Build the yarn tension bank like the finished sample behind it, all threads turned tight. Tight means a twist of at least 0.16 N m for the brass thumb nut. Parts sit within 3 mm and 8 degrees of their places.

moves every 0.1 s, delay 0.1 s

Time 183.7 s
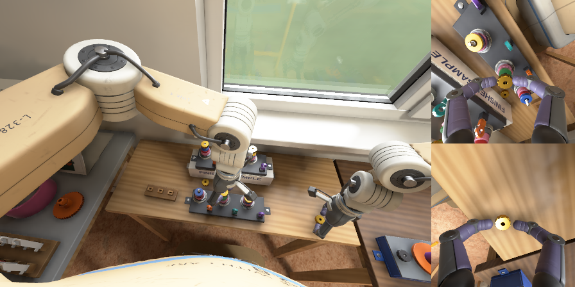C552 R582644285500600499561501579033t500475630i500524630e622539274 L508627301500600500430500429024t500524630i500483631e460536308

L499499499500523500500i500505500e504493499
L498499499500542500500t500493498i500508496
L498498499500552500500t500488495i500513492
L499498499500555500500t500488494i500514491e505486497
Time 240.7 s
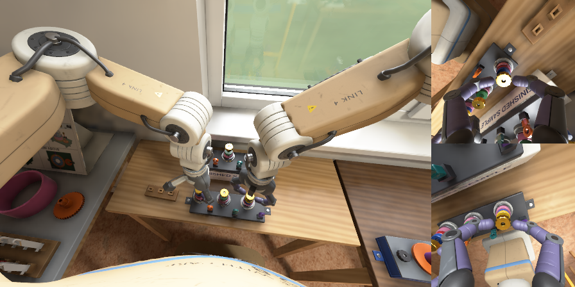C552 R526628298500600500591500458030t500477630i500523631e564518294 L488628303500600500434500576029t500523630i500478631e442534313

R500499500500444500500e500502500 L500499499500444500500
R500499499500445499500 L500499498500445500500e499501500
R500499499500445500500e502503501 L500498499500445500500e501498500
R500498499500444500500 L500498499500444500500
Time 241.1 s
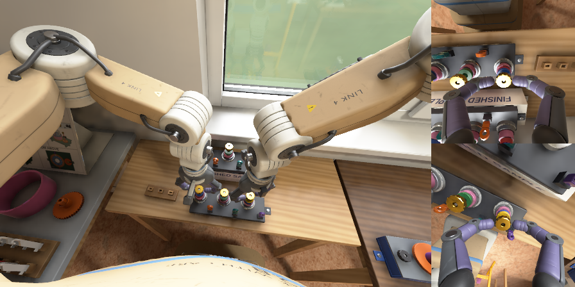C552 R526627299500600500588500547030t500477630i500523631e564518294 L488628303500600500400500493029t500523630i500478631e443533313

R501499499500444500500e504504501 L500499499500444500500e501500500
R500499499500448500500 L499499500501448501500
R500499499500467500500 L500498499500467500500
L500499499500488500500
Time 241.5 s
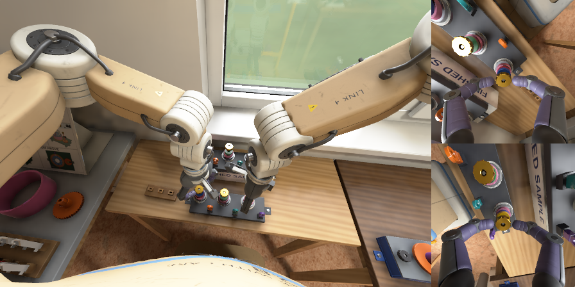C552 R526627298500600500541500591030t500477630i500523631e564518294 L488627303499600500425499433029t500523630i500478631e443533313

hold
R500499499500500500500 L500499499
hold
hold
R500499499500503500500t500506500i500495500 L500498499500503500500t500495500i500505499e501497500
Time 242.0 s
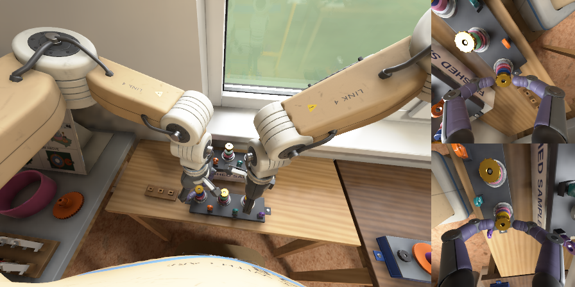C552 R526627299500600500537500593030t500477630i500523631e564517294 L488627304499600500428499430029t500523630i500478631e442534313

R500499499500506500500 L500498499500505500500e502496500
Ri500495500 L500499499500504500500i500505500
Rt500498500i500495500 Lt500502500i500505500
Rt500502497i500494497 Lt500498499i500505498
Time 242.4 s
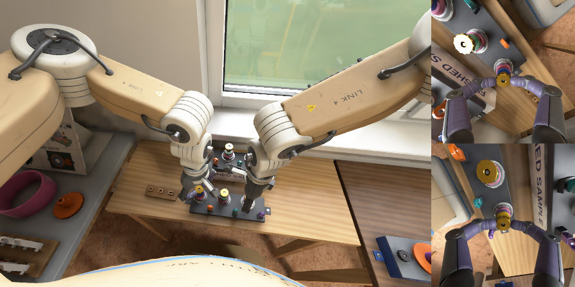C552 R526628299500600500542500591022t500481631i500519631e564518294 L488628304499600500425499434021t500520630i500482631e443533313

R500499499500504500500t500510493i500483490 L500499499500504500500t500491495i500516491
R500499498500523500500t500517489i500475482 L500499498500523500500t500483490i500524483
R500498498501543500500t500518489i500474481 L500499498500544500500t500482489i500526482
R500498499501552500500t500519489i500472481 L500499498500553500500t500481489i500527481e504490499
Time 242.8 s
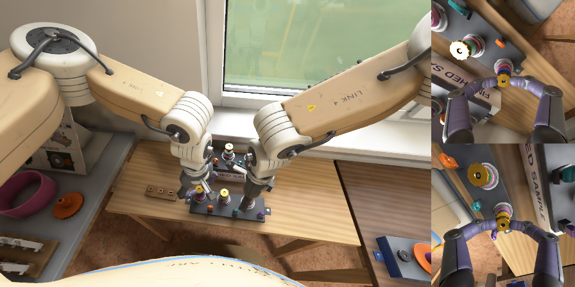C552 R526628298500600500561500579019t500482629i500517630e565519294 L488628303500600500412500453019t500519629i500484630e443533313

R500498499500555500500 L500498498500555500500
R500498499500556501500 L500499499500555500500i500528481
R501498499501556500500 L500499499500555500500
R500499498500556500500 L500499499500556500500e505488498
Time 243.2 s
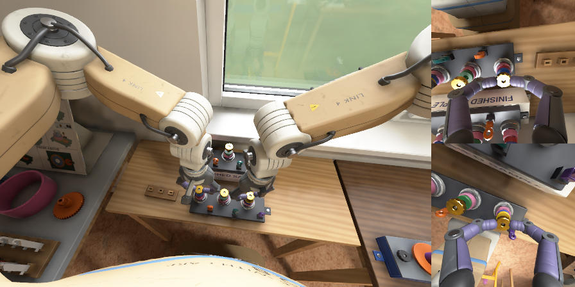C552 R526628299500600500600500510018t500482630i500517630e568523295 L488628303500600500405500531018t500518629i500483630e444529313

R500499498500556500500 L500499499500556500500
R500499498500556500500 L500499499500557500500
R500499498500556500500 L500499499500556500500
R500499498500555500500 L500499499500555500500e507490496
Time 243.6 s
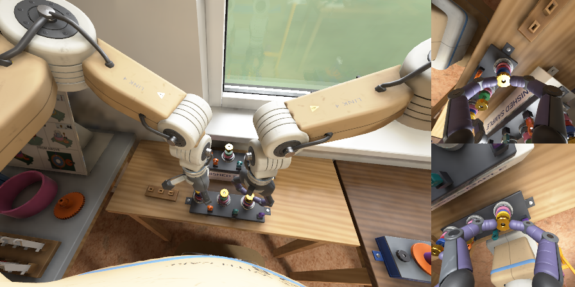C552 R526628298500600500568500427018t500482630i500517631e572530296 L488628303500600500468500595018t500518629i500483630e447524311

R500499498500556500500 L500499499500555500500
R500499498501556500500e503509500 L500499499500556500500
R500499498501555500500 L500499499500556500500
R499499499500555500500e499501500 L500499499500555500500
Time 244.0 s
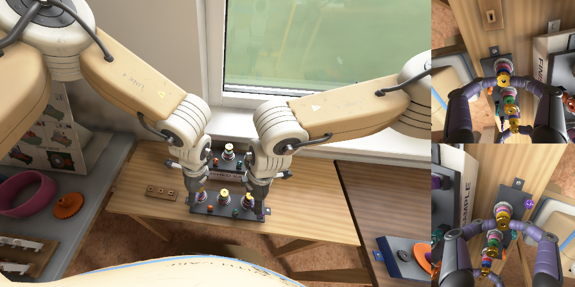C552 R526628298500600501503501400018t500482630i500517631e573533296 L488628303500600500538500592018t500518630i500483630e449520310

R499499499500555501500 L501499499500555501500e506497497
R499499499500556501500e502502500 L500499499500557500500
R499499499500555501500e499498500 L501499499500555500500e500499500
R499499499500555500500 L500499499500554500500e500505501
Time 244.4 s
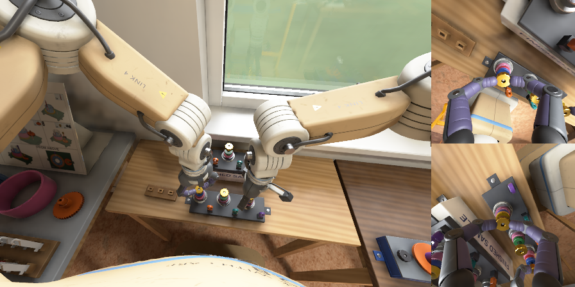C552 R526628298500600500429500429018t500482630i500517631e573534296 L488628303500600500593500536018t500518630i500483630e451517309

R499499499500556500500e499500500 L500499499500556500500
R500499499500556500500e500499500 L500500499500556500500e499503501
R500499499500555500500e500501500 L500500499500555500500
R500499499500556500500t500518489i500471479e500499500 L500500499499556500500e500503501
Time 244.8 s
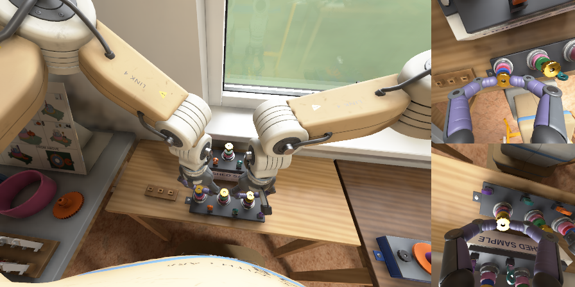C552 R526628298500600500401500513018t500482630i500517631e573534296 L488628304500600500585500448018t500518630i500483630e451517309

R500499499501556501500 L500500499500556500500
R500499499501555501500 L500499499500555500500e497505502
R500499499500551500500e501505500 L500500499500551500500
R500499499500533500500 L500500499500532500500
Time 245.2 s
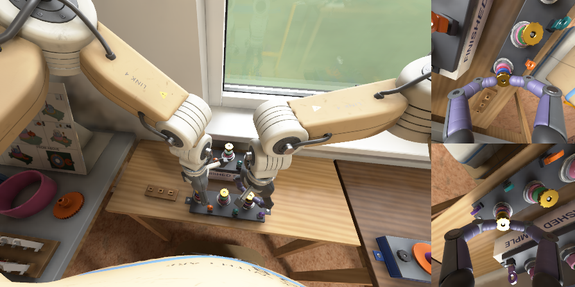C552 R526628298500600501434500575018t500482630i500517631e573535296 L488628304500600500530500405018t500518630i500483630e451517309

L500499499500512500500
hold
R500499499500500500500
Rt500514492i500477485 Lt500486492i500523486
R500499499500497500500t500505498i500491496 L500500499500497500500t500495498i500509496
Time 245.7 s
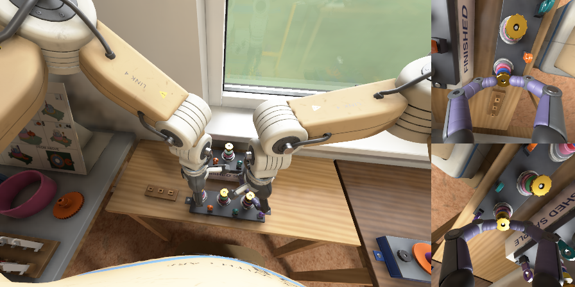C552 R526628298500600500450500587018t500482630i500517631e573535296 L488628304500600500511500401018t500518630i500483630e451517309

R500499499500491500500t500499500i500501500 L500500499500491500500t500501500i500499500
R500499499500473500500t500497500i500503500e498493500 L500500499500473500500t500503500i500497500
R500499499500455500500t500495500i500505500 L500499499500455500500t500505500i500495500
R500499499500447500500 L500499499501446500500
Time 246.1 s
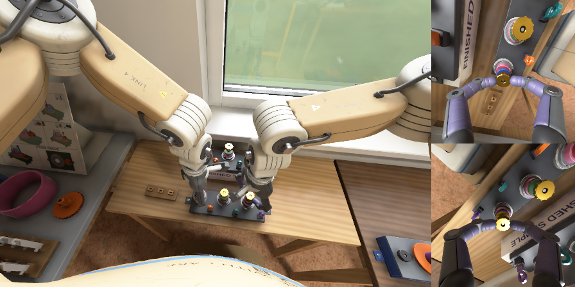C552 R526628298500600500435500576022t500480630i500519631e573534296 L488628304500600499529499404022t500520630i500481631e450518309

R500499499500444500500e496489499 L500499498501444500500
R499498499500444500500 L499499499500444500500
R499498499500445500500 L499499499500445500500
R500499499500444500500 L500499499500444500500t500499500
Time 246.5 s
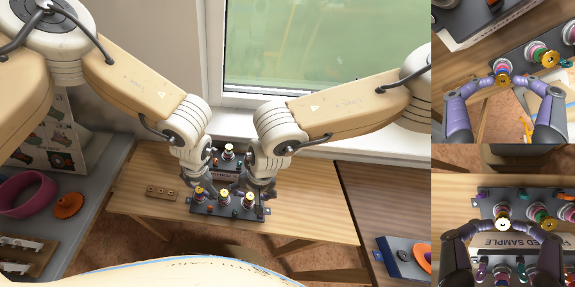C552 R526628298500600500400500506029t500477630i500522631e571530296 L488628304500600500589500454029t500524630i500478631e447523311

R501499499500445500500e493489498 L500498499501445501500
R500499499500445500500 L500499498500445501500
R500498498500445499500 L500499498500445500500
R500498498500444500500 L500499499501444500500e496507503
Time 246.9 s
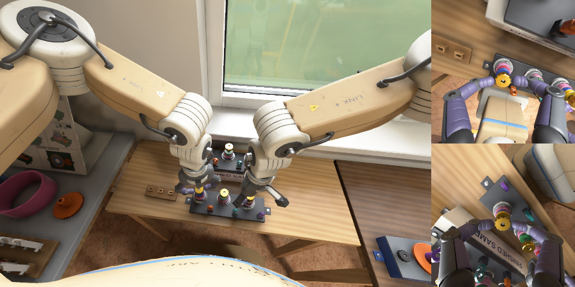C552 R526628298500600500435500424029t500477630i500523631e568524295 L488628303500600499590501543028t500523630i500478631e444529313

R500499499500445500500 L500499499501445500500
R500499499500445500500 L500499498500445500500
R501499499500444500500e492488497 L500499499500444500500
R500499499500444500500 L500499499500444500500
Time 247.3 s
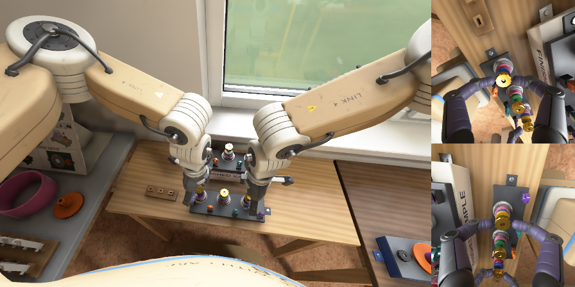C552 R526628298500600500512500401029t500477630i500523631e565520294 L488628303500600500529500596028t500523630i500478631e442533313

R500498499501445500500e498498499 L500498499500445500500e499506500
R501498499501445500500 L500498499500445500500e503498501
R501499499500444500500e503504501 L501499499501444501500
R500499499500444499500 L501499499500444500500e501499500
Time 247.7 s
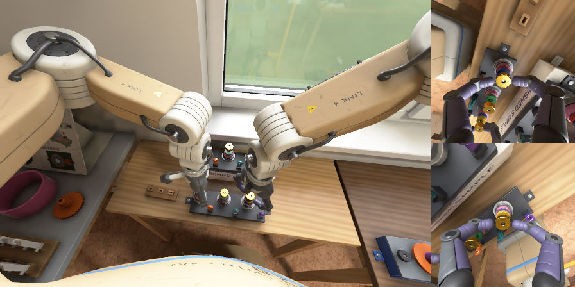C552 R526628298500600501573501432029t500477630i500523631e564518294 L488628303500600500460500592028t500523630i500478631e442533313

R500499499500444499500e502503501 L501499499500444500500
R500498500500444500500 L499498499500444500500e500503501
R501499500500444500500e502502501 L500499499500444500500e499498501
R500499499500443500500 L500499499501444500500
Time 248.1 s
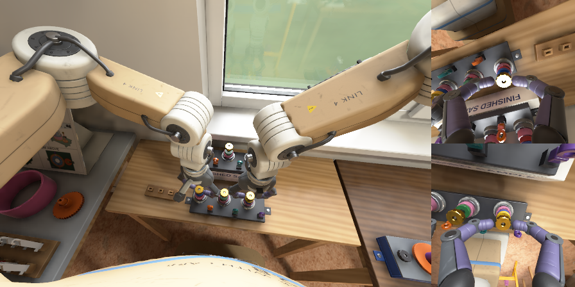C552 R526627298500600500600500507029t500477630i500523631e564518294 L488628303500600499406500534028t500523630i500478631e443534313

R500499499500444500500e501503501 L500499499501444500500e499504501
R500499499500445500500 L500499499500444500500e499500500
R500499499500448500500 L500498500500448500500e501496500
R500498499500467500500 L500498499500468500500
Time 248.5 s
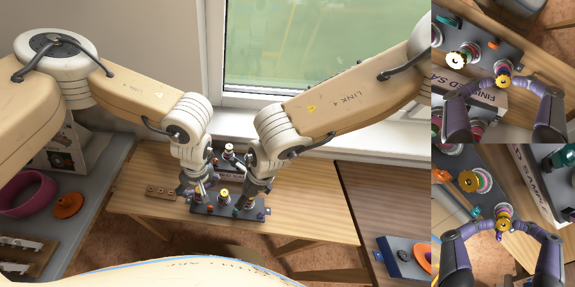C552 R526628298500600500562500578029t500477630i500523631e564518294 L488628303500600500411500454028t500523630i500478631e442534313

L500499498500487500500
hold
L500499499
Rt500507500i500495500 Lt500495500i500505500
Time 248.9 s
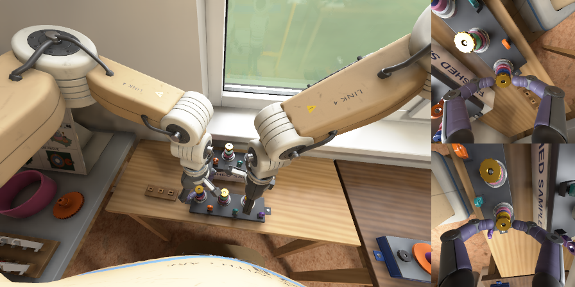C552 R526628298500600500537500593029t500477630i500523631e563516293 L488628303500600499429499430028t500523630i500478631e443533313

R500499499500503500500 L500499499500503500500
R500499499500505500500i500495500 L500499499500506500500i500505500
R500499499501504500500t500498500i500499500 Lt500502500i500502500
Rt500505496i500488493 Lt500495497i500511494
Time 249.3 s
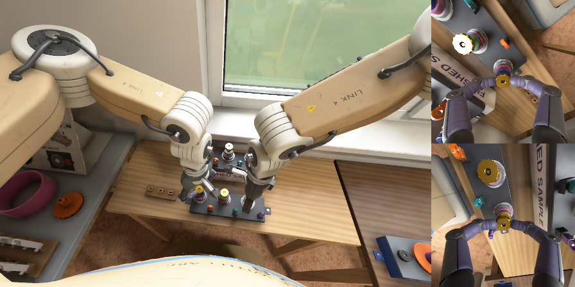C552 R526628298500600500541500591021t500482631i500519631e563517293 L488628303500600499425499434021t500519630i500481631e443533313

Rt500512492i500478486 Lt500487492i500521486
R500499499500504500500t500518488i500472480 L500498499500504500500t500481488i500527480
R500498499500523500500t500517489i500474482 L500498498500523500500t500483489i500526482
R500498499500543500500t500518489i500473482 L500498498500544500500t500481489i500528481
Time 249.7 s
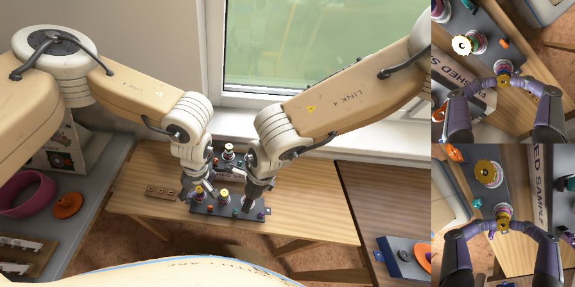C552 R526628298500600501547499588019t500482629i500517630e563517293 L488628303500600499421499438018t500519629i500483630e443533313

R500498499500553500500 L500498499500555500500
R500498499500555500500t500518489 L500498499500556500500t500482489e504488499
R500499499500555500500i500472481 L500498499500556500500
R500499498500555500500 L500498499500557500500
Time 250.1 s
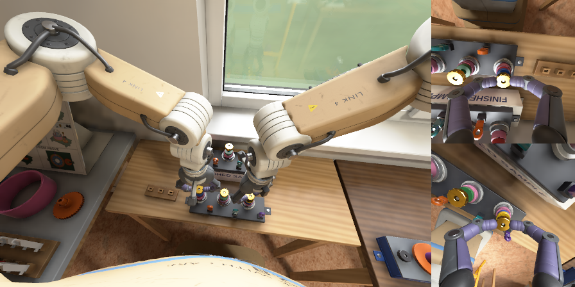C552 R526628298500600500598500520018t500482629i500517630e567522295 L488628303500600500403500523018t500518629i500483630e445529312

R500499498501555500500 L500498499500557500500
R500499498501555500500 L500498499500557500500e506489497
R500499498500555501500 L500499499500556500500
R500499498500555501500 L500499499500556500500
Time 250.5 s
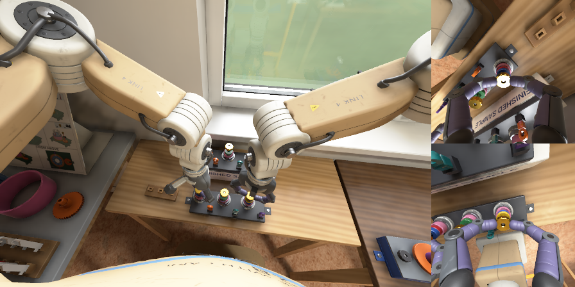C552 R526627298500600501587500452018t500482630i500517630e569526295 L488628303500600500443500582018t500518629i500483630e446525312

R500499498500555500500 L500499499500556500500e506489497
R500499498500555500500 L500499499500557500500
R500499498500555500500 L500499499500557500500
R500499498500555500500e503508500 L500499499500556500500
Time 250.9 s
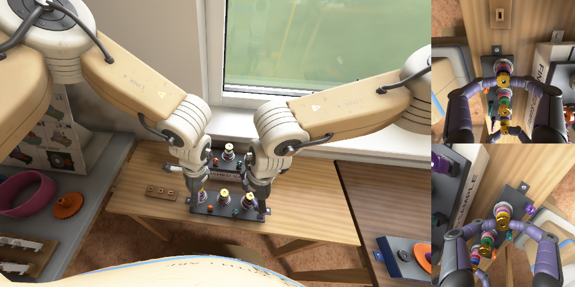C552 R526628298500600500516500401018t500482630i500517630e572532296 L488628303500600500532500595018t500518629i500483630e449520310

R499499499500556500500 L500499499500558500500
R499499499500555500500e501504500 L500499499500557500500e504496498
R499499499501555501500e501500500 L500499499500556500500
R499499499501555500500 L500499499500557500500e500500500
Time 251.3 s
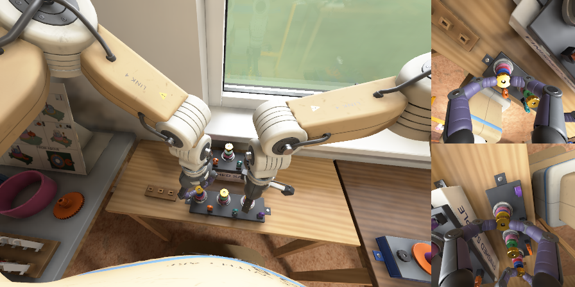C552 R526628298500600500446500416018t500482630i500517630e573534296 L488628303500600499588500548018t500518629i500483630e450518309

R499499499500554500500e499501500 L500499499500556500500
R500499499500552500500e500500500 L500499499500553500500e500502501
R500499499500532500500 L500499499500533500500
R500499499500513500500 L500499499500513500500
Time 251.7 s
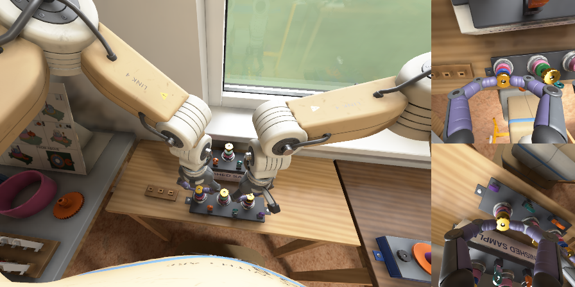C552 R526628298500600500403500477018t500482630i500517630e573534296 L488628304500600499596500471018t500518629i500483630e451518309

hold
hold
R500499499500506500500 L500499499500510500500
R500499499500511500500 L500499499500518500500
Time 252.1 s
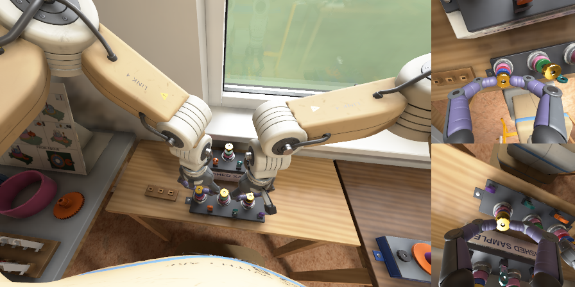C552 R526628298500600500402500480018t500482630i500517630e573535296 L488628304500600500595500468018t500518629i500483630e451518309

R500499499500508500500 L500499499500514500500
hold
R500499499500501500500
hold
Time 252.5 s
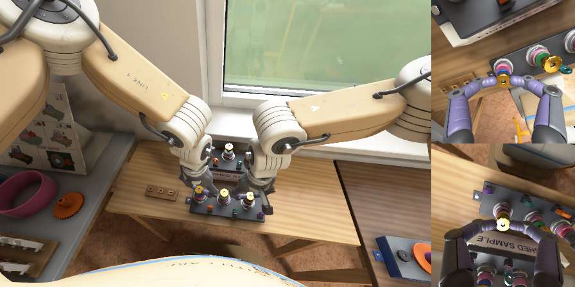C552 R526628298500600500401500489018t500482630i500517630e573535296 L488628304500600499589500454018t500518629i500483630e452517309

Rt500514492i500478487 L500499499500502500500
Rt500505498i500491497 L500499499500507500500e497505502
R500498499t500499500i500501500 L500499499500511500500e495506503
R500497499t500497500i500503500 L500499499500508500500
R500496499t500495500i500505500 L500499499501504500500
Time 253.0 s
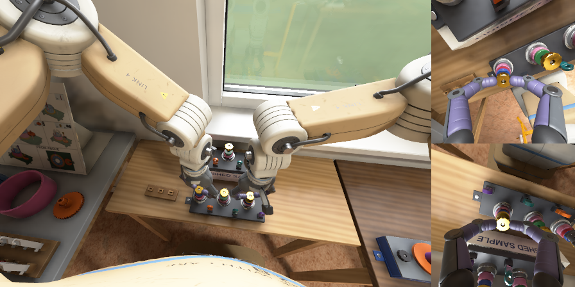C552 R526628298500600500401500489020t500481630i500518631e573535296 L488628304499600499585500447018t500518629i500483630e451518309

R500493499t500489501i500511499e499491500
R502488498t500491501i500509500e501485500
R513480493t500495500i500506500e513477498
R526474489e527476495
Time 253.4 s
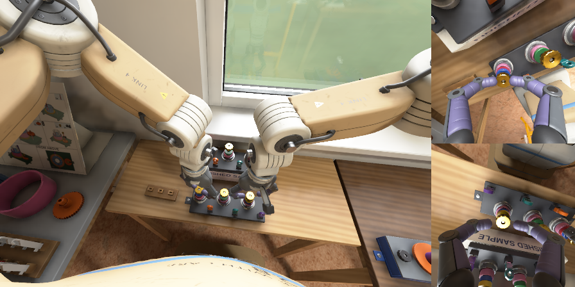C552 R527625298500600500401500489038t500472631i500526631e573531296 L488628304499600500584500445018t500518629i500483630e451518309

R536475485e537479492 L500499499500501500500
R540478483500500500500e540482489
R536483484e533478487
R529487487e525479487
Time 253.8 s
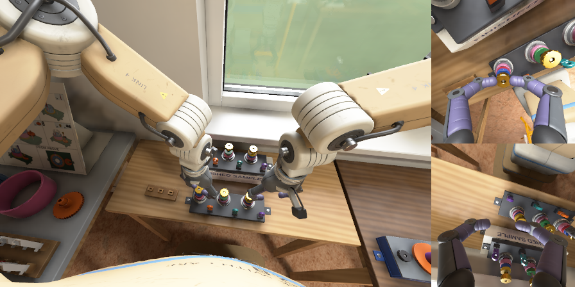C552 R542615292500600501401500489040t500471630i500528631e591519291 L488628304499600500584500445018t500518629i500483630e450518309

R519491491e518489491
R511494494
R505496497
hold
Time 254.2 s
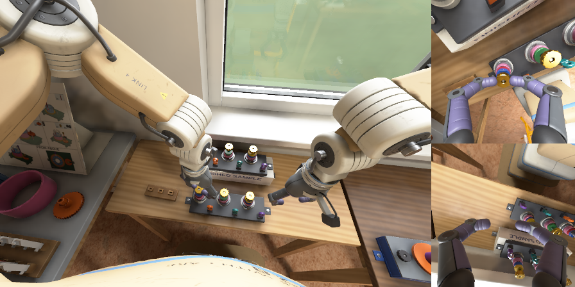C552 R549612289500600501401500489040t500471630i500528631e596516288 L488628304499600500584500445018t500518629i500483630e450518309

R500499499
hold
Lt500486492i500523486
L500498499t500495497i500509496
L500497499t500501500i500499500
Lt500503500i500497500
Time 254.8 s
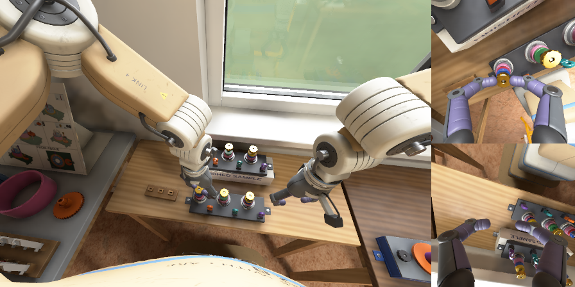C552 R550611289500600500401500489040t500471630i500528631e596516288 L488628304500600500583500445019t500519629i500482631e451518309

L500496499t500506501i500495500
L499492499t500512502i500489499
L496488498t500508501
L485481497t500504500i500494500
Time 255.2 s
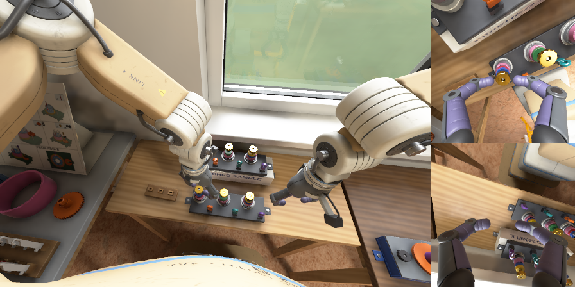C552 R550612289500600500401500489040t500471630i500528631e596516288 L488626304500600500583500444035t500527631i500475631e450517309

L472475496t500500499
L461474495
L456478494i500501500
L461484495
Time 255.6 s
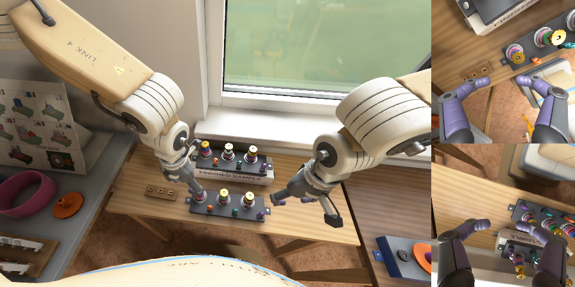C552 R550612289500600500401500489040t500471630i500528631e596516288 L473616302500600500583500444041t500529630i500471631e434507308

L468487496
L478491497
L487494497e484500499
L494496498e490504501
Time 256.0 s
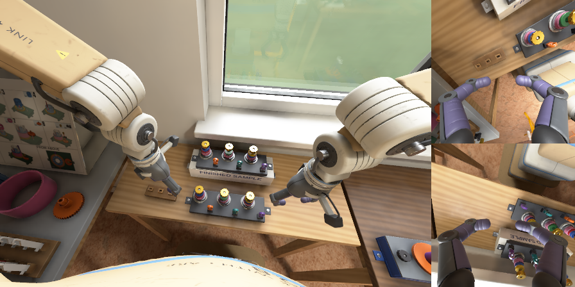C552 R550611289500600500401500489040t500471630i500528631e597516288 L463612301500600500583500444040t500529630i500472631e425504307

Le497503501
L500499499
hold
hold
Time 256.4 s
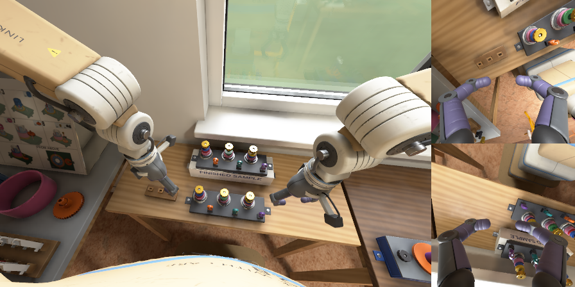C552 R550611289500600500401500489040t500471630i500528631e596516288 L462611301500600500583500444040t500529630i500472631e423504307

hold
hold
hold
hold
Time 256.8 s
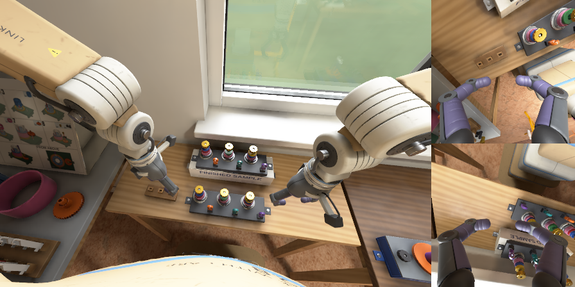C552 R550611289500600500401500489040t500471630i500528631e596516288 L462611301500600500583500444040t500529630i500472631e423504307

hold
hold
hold
hold
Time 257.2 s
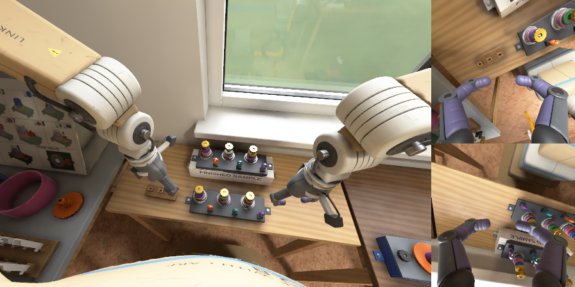C552 R550611289500600500401500489040t500471630i500528631e596516288 L462611301500600500583500444040t500529630i500472631e423504307

done
